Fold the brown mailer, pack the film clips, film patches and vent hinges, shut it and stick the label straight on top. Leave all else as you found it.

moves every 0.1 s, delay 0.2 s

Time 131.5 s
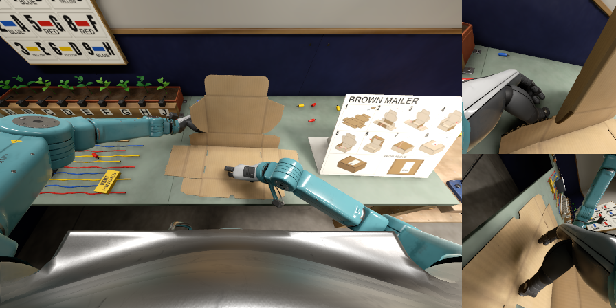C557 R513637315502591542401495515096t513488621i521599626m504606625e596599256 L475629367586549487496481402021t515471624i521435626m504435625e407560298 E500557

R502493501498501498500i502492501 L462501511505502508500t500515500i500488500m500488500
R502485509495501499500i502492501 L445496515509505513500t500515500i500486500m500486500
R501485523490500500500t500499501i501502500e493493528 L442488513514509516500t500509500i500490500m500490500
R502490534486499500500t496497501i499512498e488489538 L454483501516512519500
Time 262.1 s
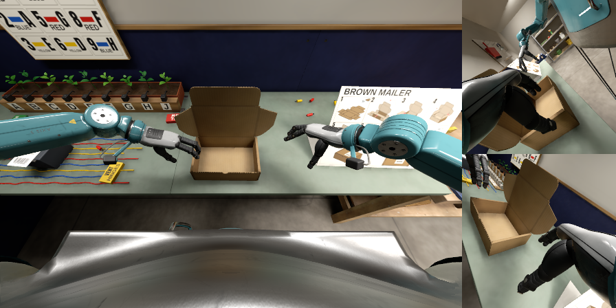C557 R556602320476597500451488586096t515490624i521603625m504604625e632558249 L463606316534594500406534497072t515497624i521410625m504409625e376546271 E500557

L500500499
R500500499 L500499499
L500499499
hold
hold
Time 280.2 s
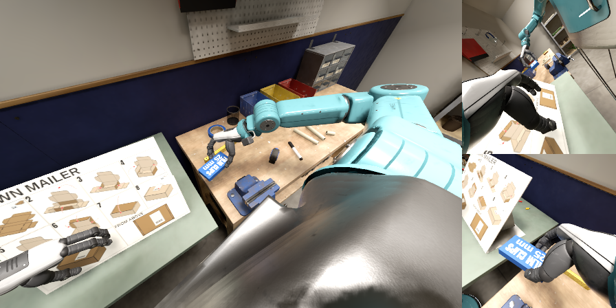C549 R490604336477593470418498557050t515513624i521579626m504578625e593548330 L417608265525594523433534434072t515497624i521410625m504409625e384549173 E457549

B476517474
B490508488
B499504498
B502506501
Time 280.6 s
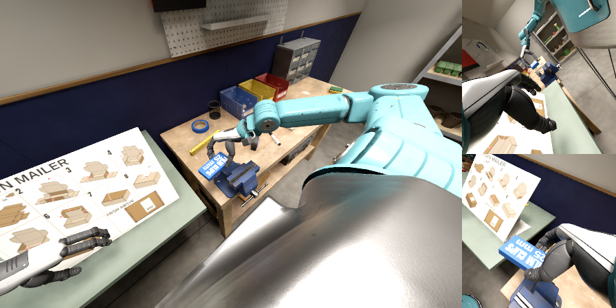C548 R490604336477593470418498557050t515513624i521579626m504578625e593548331 L417608265525594523433534434072t515497624i521410625m504409625e384549174 E457549

B502513500
B501520499
B500526499
B501531499
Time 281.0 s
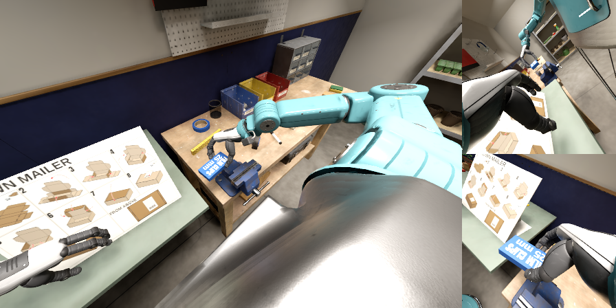C549 R490605336477593470418498557050t515513624i521579626m504578625e594548330 L417608265525594523433534434072t515497624i521410625m504409625e385549173 E457549

B502537499
B502542498
B501546498
B502550498
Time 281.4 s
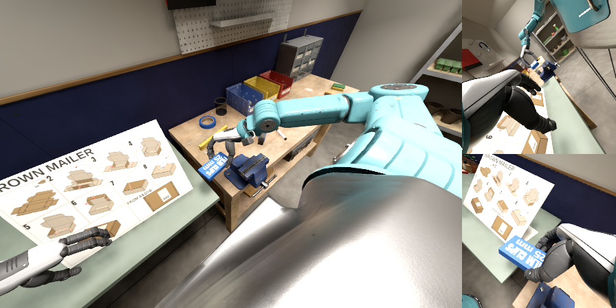C549 R490605336478593470418498557050t515513624i521579626m504578625e593548330 L417608265525594523433534434072t515497624i521410625m504409625e384549172 E457549

B502555498
B503559498
B503562498
B503564497
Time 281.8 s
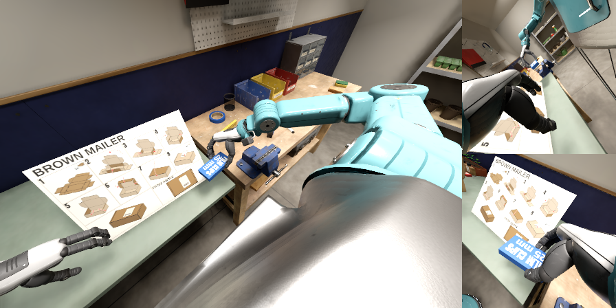C549 R490605336477593470418498557050t515513624i521579626m504578625e593548330 L417608265525594523433534434072t515497624i521410625m504409625e384549173 E457549

B503567497
B503569497
B503570497
B503571497
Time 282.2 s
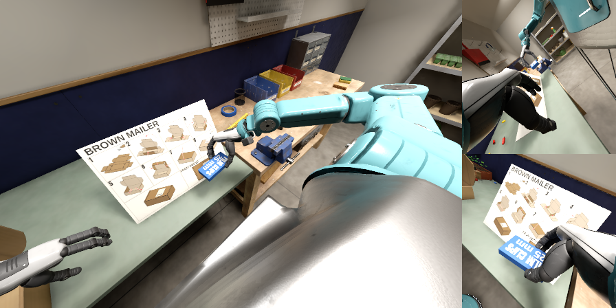C549 R490604336478593470418498557050t515513624i521579626m504578625e593548330 L417608265525594523433534434072t515497624i521410625m504409625e384549173 E457549

B504572498
B504573498
B503572497
B503571497
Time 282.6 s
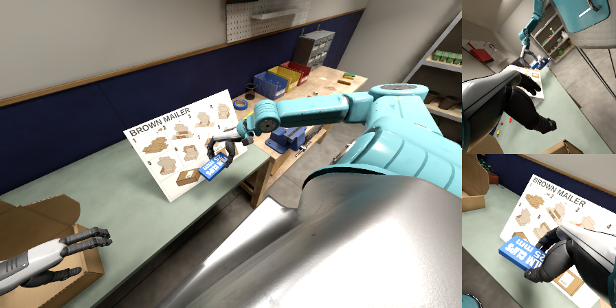C549 R490604336478593470418498557050t515513624i521579626m504578625e596548333 L417608265525594523433534434072t515497624i521410625m504409625e387549175 E457549

B503569497
B503567497
B503565497
B503562498
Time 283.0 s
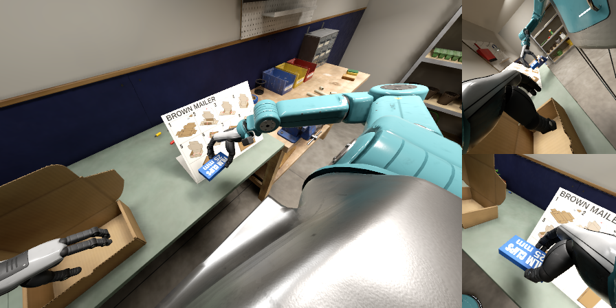C549 R491604336478593470418498557050t515513624i521579626m504578625e596548333 L417608265525594523433534434072t515497624i521410625m504409625e387549175 E457549

B503559498
B502555498
B502551498
B502547498
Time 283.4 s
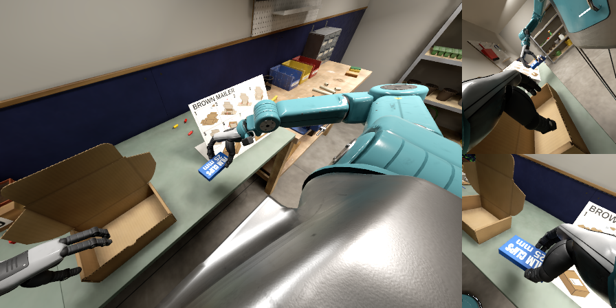C549 R491604336478593470418499557050t515513624i521579626m504578625e593548330 L417608265525594523433534434072t515497624i521410625m504409625e384549173 E457549

B502542498
B502537499
B502532499
B501526499
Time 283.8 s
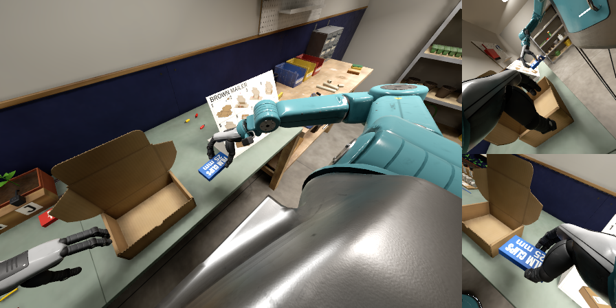C549 R491604336478593470418498557050t515513624i521579626m504578625e594548330 L417608265525594523433534434072t515497624i521410625m504409625e384549173 E457549

B501521499
B501515499
B500509500
hold
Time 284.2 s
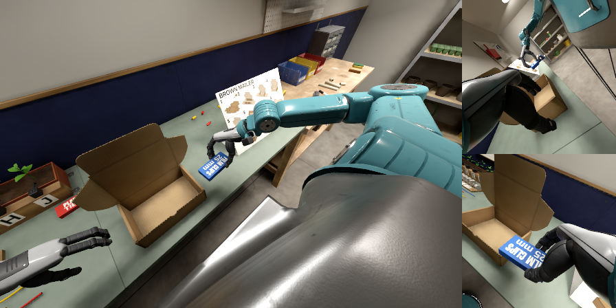C549 R491604336478593470418498557050t515513624i521579626m504578625e593548330 L417608265525594523433534434072t515497624i521410625m504409625e384549173 E457549

hold
hold
hold
hold
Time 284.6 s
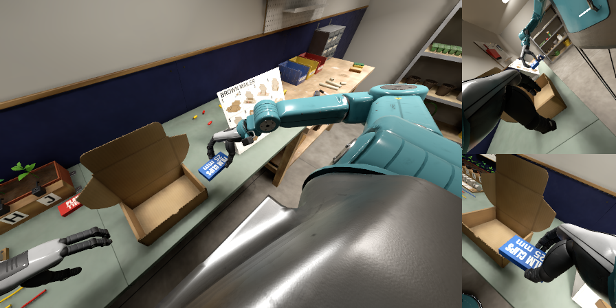C549 R490604336478593470418498557050t515513624i521579626m504578625e593548330 L417608265525594523433534434072t515497624i521410625m504409625e384549173 E457549

hold
hold
hold
E509500
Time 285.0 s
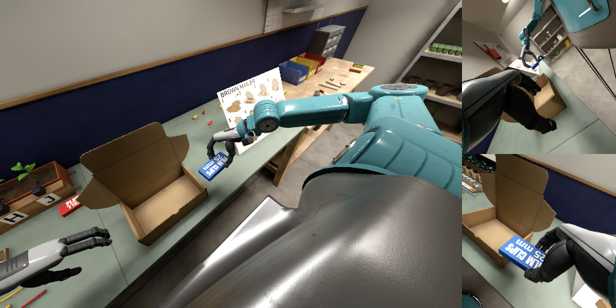C549 R491604336478593470418498557050t515513624i521579626m504578625e593548330 L417608265525594523433534434072t515497624i521410625m504409625e384549173 E457549

E532502
E564506
E596509
E622511
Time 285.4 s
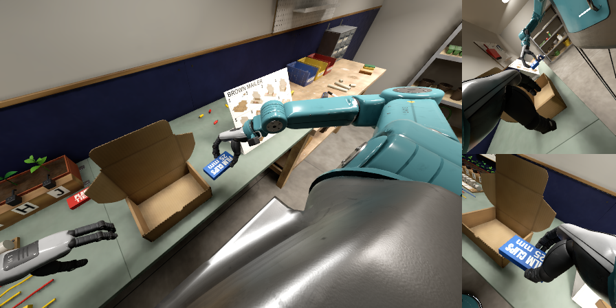C549 R503604337474593473425498566050t515513624i521579626m504578625e604548319 L422608275528594520426534442072t515497624i521410625m504409625e378549187 E464549

E638512
E642513
E632512
E610510
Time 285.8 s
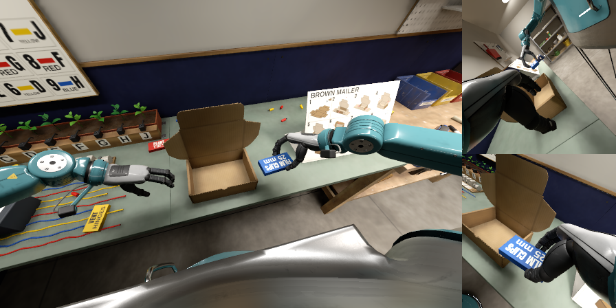C552 R559603320464593491472498596050t515513624i521579626m504578625e635547251 L458607311534594502407534491072t515497624i521410625m504409625e374548261 E496552

E578507
hold
hold
hold
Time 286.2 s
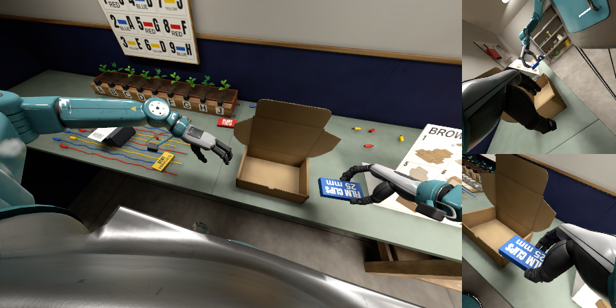C554 R589603292463593506511498599050t515513624i521579626m504578625e632547198 L492607323532594489410534528072t515497624i521410625m504409625e395547309 E519554

hold
hold
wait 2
R482503516500502500500e494543516
R464506533500503500500e485577537
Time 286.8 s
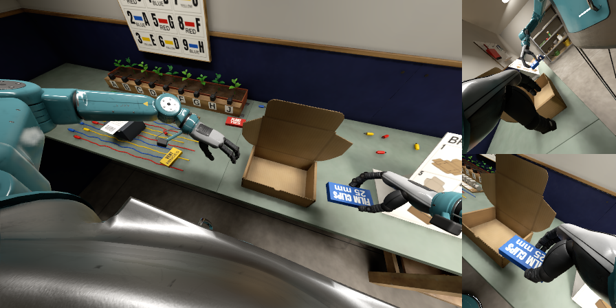C554 R590603290463593506513498599050t515513624i521579626m504578625e632546195 L494607323532594488411534530072t515497624i521410625m504409625e397547311 E520554

R455506543500504500500
R456506543500504500500
R455506541501504500500
R458509538501504500500
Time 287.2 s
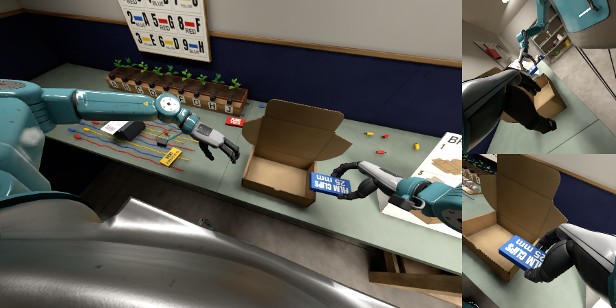C554 R576605303463593507518499598050t515513624i521579626m504578625e623576215 L494607323532594488411534530072t515497624i521410625m504409625e397547311 E520554

R468521529
R480534519500501500500
R491542508500501500500
R498542501
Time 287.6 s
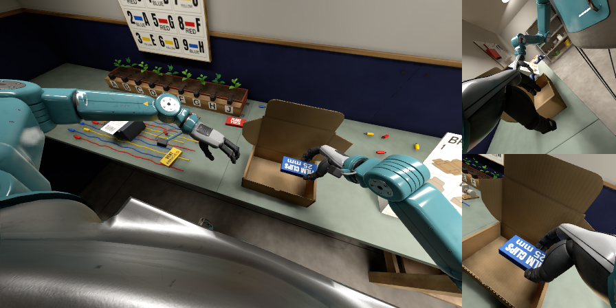C554 R561612317463593509522499598050t515513624i521579626m504578625e611589229 L494607323532594488411534530072t515497624i521410625m504409625e397547311 E520554

R501540499
R501535499
R501527499
R500518499
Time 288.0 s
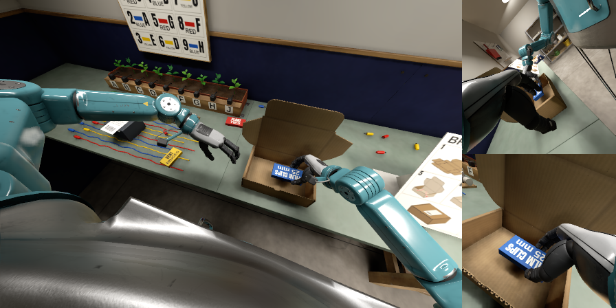C554 R559629319463593509523499597050t515513624i521579626m504578625e606594226 L494607323532594488411534530072t515497624i521410625m504409625e397547311 E520554

R500510500
hold
hold
Rt501515499i500490499m500495499
